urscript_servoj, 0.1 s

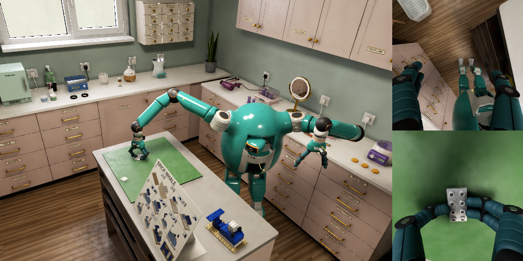R joints 87 139 -136 81 129 -50 -133, -3 -738 8, 0 0 -100, 35 94 0, 26, tips 0 -22 129, 12 21 129, -12 21 129. L joints 99 66 -50 111 -70 110 -18, 399 184 266, 0 -1 -100, 0 -100 1, 126, tips 0 75 145, 12 -74 147, -12 -74 147. Torso joints 467. Base. Camera 1511 -511 1105, -86 8 -50, 6 100 5
servoj([1.5247, 2.4239, -2.3670, 1.4177, 2.2524, -0.8787, -2.3201]) # right
rq_move(203) # right
set_thumb([0.000, -0.022, 0.129]) # right
set_index([0.012, 0.021, 0.129]) # right
set_middle([-0.012, 0.021, 0.129]) # right
servoj([1.7282, 1.1577, -0.8732, 1.9331, -1.2260, 1.9138, -0.3151]) # left
rq_move(0) # left
set_thumb([0.000, 0.075, 0.145]) # left
set_index([0.012, -0.074, 0.147]) # left
set_middle([-0.012, -0.074, 0.147]) # left
set_torso([0.467])
set_base([0.000, 0.000, 0.0000])

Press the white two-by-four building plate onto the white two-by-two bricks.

servoj([1.5022, 2.4356, -2.3280, 1.4227, 2.2485, -0.9024, -2.3174]) # right
rq_move(233) # right
set_thumb([0.000, -0.009, 0.122]) # right
set_index([0.012, 0.010, 0.125]) # right
set_middle([-0.012, 0.010, 0.125]) # right
